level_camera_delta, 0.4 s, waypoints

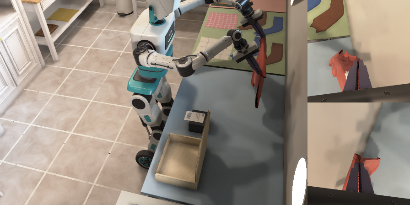R 500 1096 1344, 57 80 -18, -81 58 3, 4. L 608 1095 1688, 57 80 -18, 76 -60 -24, 4. Base. Camera 1452, -5 69 72, 100 7 0

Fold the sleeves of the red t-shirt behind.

R485513504500500502502 L485512505501500503501 B500500500
